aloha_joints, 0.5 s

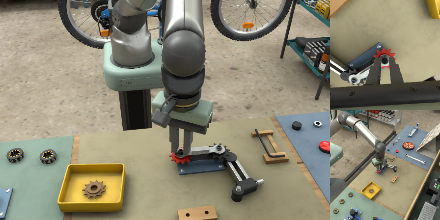R joints -31 42 -39 78 27 69 -161, 635 76 933, 0 0 -100, -50 -87 0, 16. Torso joints 440. Base. Camera 1128 -21 1426, -78 10 -62, 13 99 -1
[-0.538, 0.735, -0.683, 1.361, 0.472, 1.213, -2.802, 0.14, 0.440, 0.000, 0.000, 0.000]

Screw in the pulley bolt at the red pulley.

[-0.541, 0.736, -0.684, 1.362, 0.471, 1.211, -2.798, 0.01, 0.440, 0.000, 0.000, 0.000]
